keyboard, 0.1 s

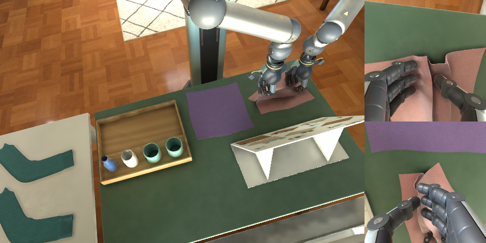R 280 841 619, -1 100 0, -27 0 96, 0, tips 0 -17 144, 23 -3 145, 0 1 147, -23 -2 145. L 444 914 689, 1 100 -3, 26 -3 -96, 28, tips 0 23 145, 23 -22 146, 0 -22 146, -23 -22 146. Base. Camera 933, -8 87 49, 100 9 0

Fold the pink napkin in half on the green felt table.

L> r1 s1 x2
